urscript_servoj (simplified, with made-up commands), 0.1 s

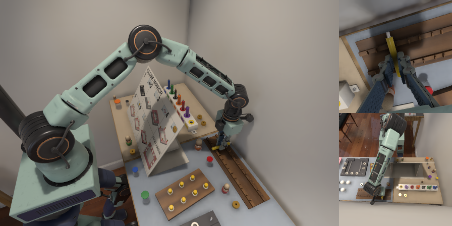R joints -20 60 -41 79 42 57 -29, 619 -38 41, 0 0 -100, -2 -100 0, 12. Torso joints 340. Base. Camera 226 -401 714, 26 67 -70, 93 -37 0
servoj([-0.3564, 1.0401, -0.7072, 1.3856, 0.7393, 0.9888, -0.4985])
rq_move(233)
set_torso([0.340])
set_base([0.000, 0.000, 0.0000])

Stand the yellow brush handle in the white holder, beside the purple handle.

servoj([-0.3977, 1.0038, -0.7457, 1.4059, 0.7392, 1.0215, -0.3668])
rq_move(242)
